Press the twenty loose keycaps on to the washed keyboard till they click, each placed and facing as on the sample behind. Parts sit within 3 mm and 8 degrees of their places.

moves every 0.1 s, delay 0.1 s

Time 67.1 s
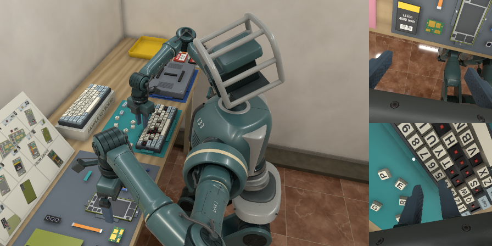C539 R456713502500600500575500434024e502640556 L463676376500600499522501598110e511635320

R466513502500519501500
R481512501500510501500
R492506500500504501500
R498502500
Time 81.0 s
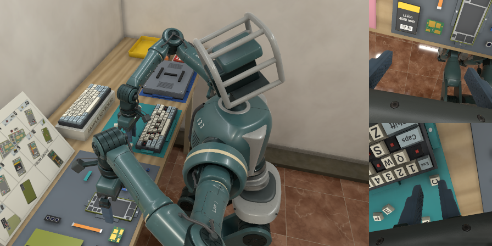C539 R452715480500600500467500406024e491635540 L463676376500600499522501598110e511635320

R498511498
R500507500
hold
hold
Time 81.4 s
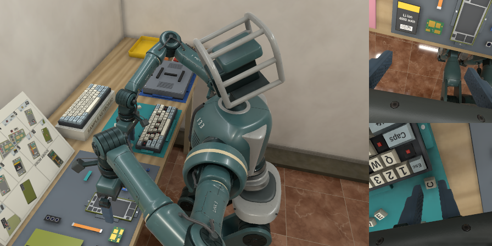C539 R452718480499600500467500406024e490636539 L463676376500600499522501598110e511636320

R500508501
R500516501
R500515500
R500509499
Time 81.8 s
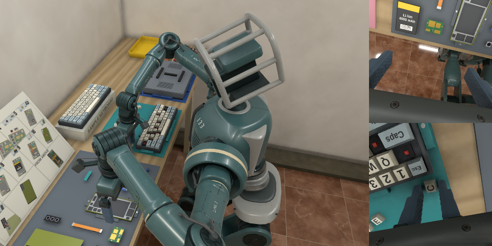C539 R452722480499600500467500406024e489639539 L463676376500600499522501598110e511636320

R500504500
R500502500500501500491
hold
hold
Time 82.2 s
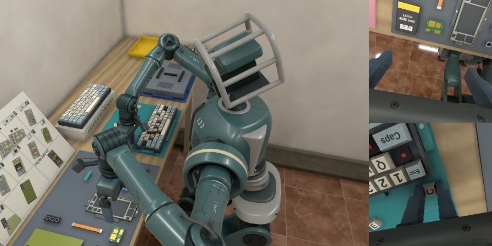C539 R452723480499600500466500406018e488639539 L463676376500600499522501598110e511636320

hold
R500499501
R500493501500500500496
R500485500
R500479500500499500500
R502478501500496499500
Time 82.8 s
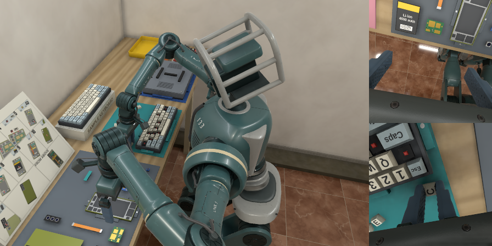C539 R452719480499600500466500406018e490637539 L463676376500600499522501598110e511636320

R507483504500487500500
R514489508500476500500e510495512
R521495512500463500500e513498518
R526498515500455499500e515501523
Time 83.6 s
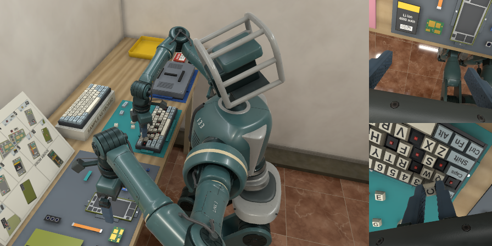C539 R468713489499600500558500418018e502637555 L463676375500600499522501598110e511636320

R527501515500453499500e518505519
R524502513501458499500
R516503509500471500500
R508504505500484500500
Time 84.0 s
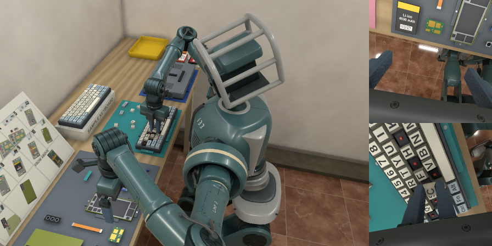C539 R479713494499600500595501469018e508640561 L463676376500600499522501598110e511636320

R503503502
hold
R500500500500500500500
hold
R500500500
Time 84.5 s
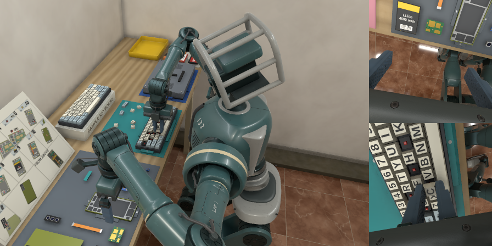C539 R480714495499600500597501477018e509641562 L463676376500600499522501598110e511636321

hold
R500503500
R500505500
R501504500
R501502500500500500510
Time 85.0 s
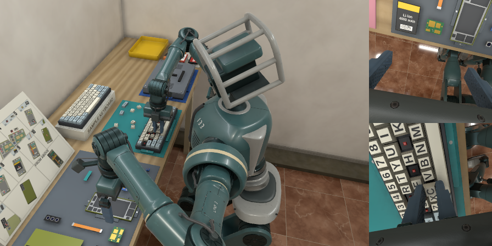C539 R480716495499600500597501477018e508641562 L463676376500600499522501598110e511636321

R500501500500500500505
hold
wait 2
R500498500
R500496500500500500477
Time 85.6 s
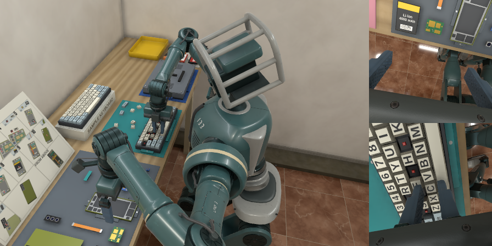C539 R480716495499600500597501477023e508641562 L463676376500600499522501598110e511636321

hold
hold
hold
hold
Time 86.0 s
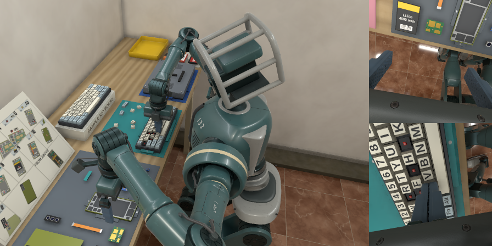C539 R480715495499600500597501477000e509641562 L463676376500600499522501598110e511636321

R500503500
R500507500
R500510500
R500512500
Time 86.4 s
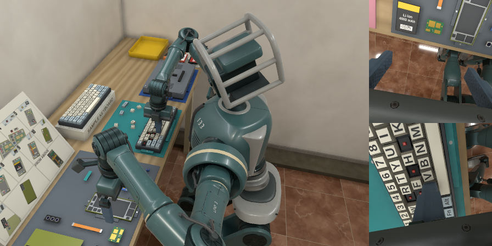C539 R480716495499600500597501477000e508641562 L463676375500600499522501598110e511636320

R500512500
hold
hold
hold
R500503500
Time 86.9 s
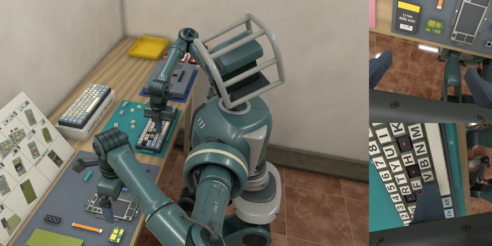C539 R480716495499600500597501477000e508642562 L463676375500600499522501598110e511636320

R500495501500500499524
R497492503500501500500
R491492506499502500500
R478496515500505500500e505499504
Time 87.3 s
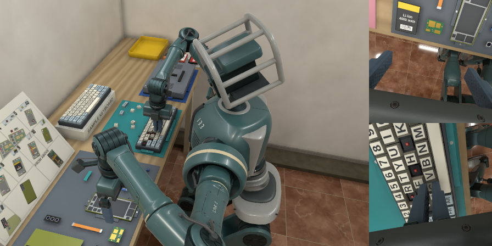C539 R479713496499600500597501476016e509641563 L463676375500600499522501598110e511636321

R465498524500509500500e505501504
R456499530500511500500e503504504
R453500532500512500500e499506502
R454505532500512500500e495507499
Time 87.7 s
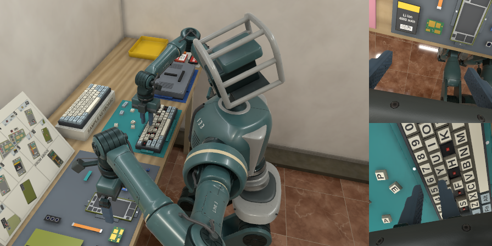C539 R462713508500600499592500462024e510643564 L463676376500600499522501598110e511636320

R459511528501510501500
R471513519501507501500
R484511511500504501500
R494507504
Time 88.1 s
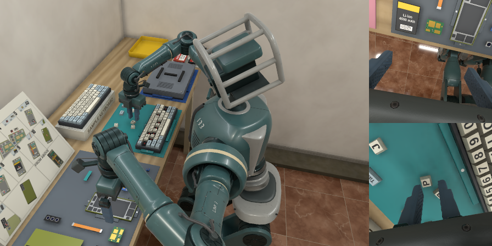C539 R450717518500600500588500452024e508646563 L463676376500600499522501598110e511636321

hold
hold
hold
hold
R500508500
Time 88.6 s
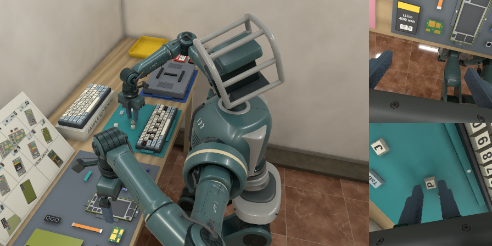C539 R450718518499600500588501452024e508646563 L463676376500600499522501598110e511636321

R500515500
R500515500
R500509500
R500504500
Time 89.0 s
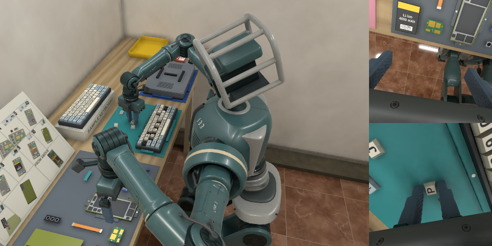C539 R450723518499600500588501452024e507649563 L463676376500600499522501598110e511636321

hold
R500501500500500500491
hold
hold
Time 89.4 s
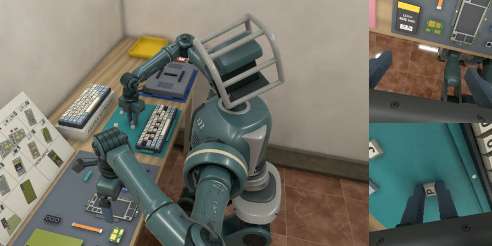C539 R450723518499600500588501452018e507649563 L463676375500600499522501598110e511636321

hold
R500500500
R501493501500500500496
R504485502500499500500
R514478505500496500500
R526478509500492500500
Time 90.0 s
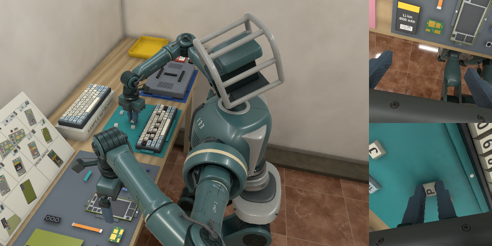C539 R451719518499600500588501453018e510647565 L463676376500600499522501598110e511636321

R538483513500489500500e534494520
R545489515500487499500
R545495515500487499500
R540500514500489499500
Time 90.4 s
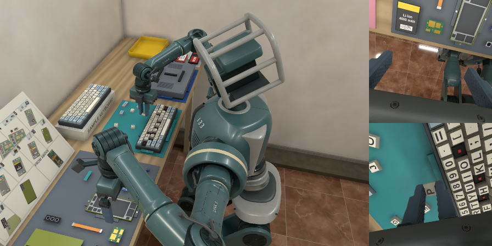C539 R467713523499600500595501468018e526647573 L463676375500600499522501598110e511636320

R528503510500492499500
R516505505501495499500
R506504502
R502502501500500500500
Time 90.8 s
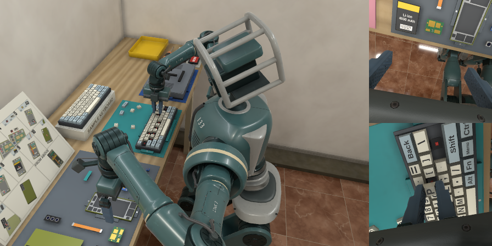C539 R478714526499600500597501478018e533650576 L463676376500600499522501598110e511636320

R500500500
hold
hold
hold
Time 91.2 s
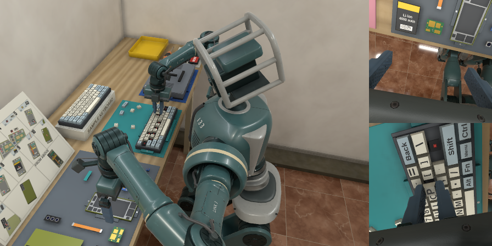C539 R478714526499600500597501477018e533650576 L463676376500600499522501598110e511636320

R500503500
R500505500
R500504500
R500502500500500500510
R500501500500500500505
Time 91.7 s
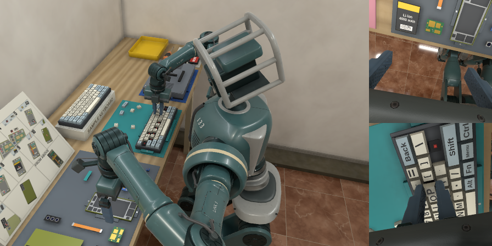C539 R478716526499600500597501477018e533650576 L463676376500600499522501598110e511635320

hold
hold
hold
R500498500
R500496500500500500477
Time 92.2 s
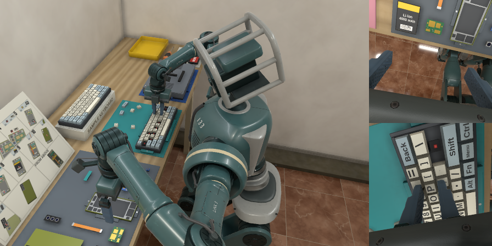C539 R478716526499600500597501477023e533650576 L463676376500600499522501598110e511636320

hold
hold
hold
hold
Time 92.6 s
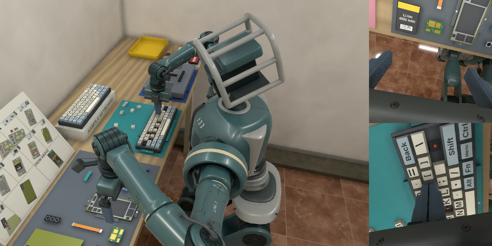C539 R478715526499600500597501477000e533650576 L463676376500600499522501598110e511636320

R500503500
R500507500
R500510500
R500512500
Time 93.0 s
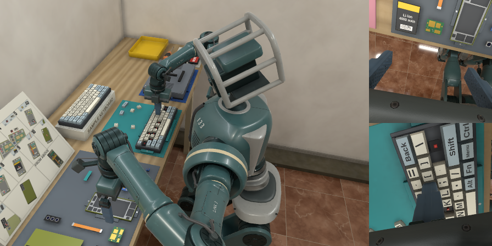C539 R478716526499600500597501477000e533650576 L463676375500600499522501598110e511635320

R500513500
hold
hold
R500503500
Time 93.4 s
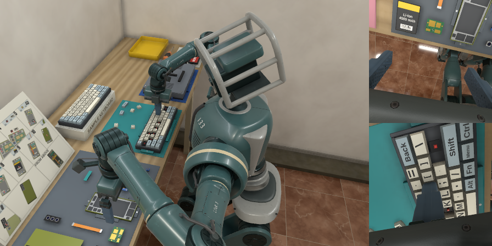C539 R478716526499600500597501477000e533650576 L463676375500600499522501598110e511636320

R500496500500500499524e500496499
R496492501e500493499
R490491503
R477495509499501500500
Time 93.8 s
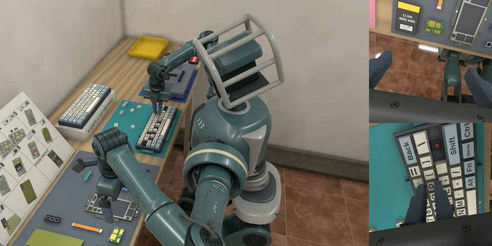C539 R476713527500600500597501477022e532649576 L463676375500600499522501598110e511636321

R465498514499502500500
R455499517
R451501518501502501500
R452505518e471497486
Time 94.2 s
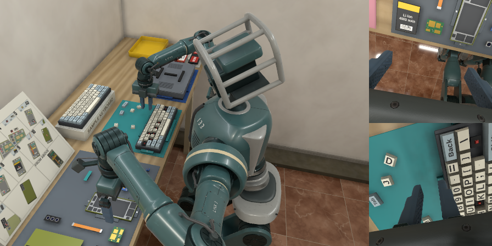C539 R459713534500600500597500475024e523648572 L463676376500600499522501598110e511636321

R458510516500502500500
R471513511500501500500
R484512506
R494507503
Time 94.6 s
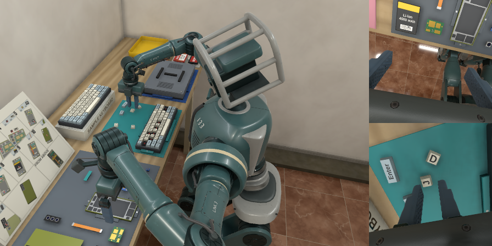C539 R446717540500600500596500473024e514649568 L463676376500600499522501598110e511636320

hold
hold
hold
R500508500
R500515500
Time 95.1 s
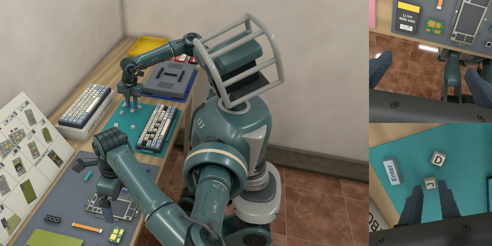C539 R446719540499600500596501473024e514650568 L463676375500600499522501598110e511636320

R500515500
R500509500
R500504500
hold
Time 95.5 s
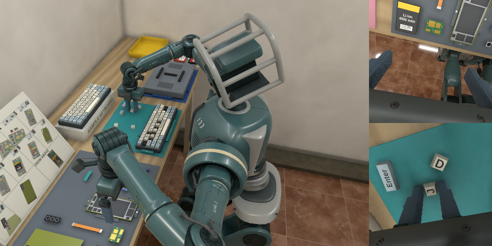C539 R446723540499600500596501473024e513651568 L463676375500600499522501598110e511636320

R500501500500500500491
hold
hold
hold
R501500500
